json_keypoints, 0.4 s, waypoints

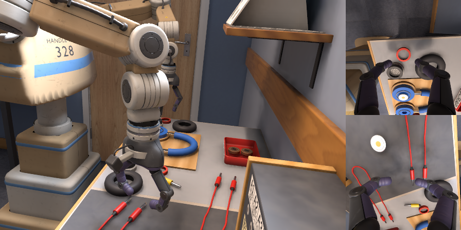R 437 -388 61, 0 1 -100, -90 44 1, 47, tips 0 -32 130, 0 32 130. L 372 232 60, 0 0 -100, 100 0 0, 51, tips 0 34 146, 0 -34 147. Base. Camera 554 -838 419, -13 93 -34, 98 16 6
{"right": {"points": [437.7, -389.3, 180.9, 467.2, -402.7, 60.6, 407.1, -373.4, 61.2], "thumb": [0.0, -31.9, 130.0], "index": [0.0, 31.5, 130.4]}, "left": {"points": [371.8, 231.9, 179.8, 407.4, 231.8, 59.7, 336.0, 231.8, 59.8], "thumb": [0.0, 34.4, 146.4], "index": [0.0, -33.6, 146.5]}, "base": [0.0, 0.0, 0.000]}

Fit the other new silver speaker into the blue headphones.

{"right": {"points": [458.9, -468.2, 171.6, 488.9, -482.7, 51.6, 428.7, -453.2, 51.7], "thumb": [0.0, -31.5, 130.0], "index": [0.0, 31.8, 130.4]}, "left": {"points": [371.8, 231.8, 179.7, 407.5, 231.6, 59.7, 335.9, 231.6, 59.8], "thumb": [0.0, 34.2, 146.4], "index": [0.0, -34.2, 146.5]}, "base": [0.0, -0.1, 0.000]}
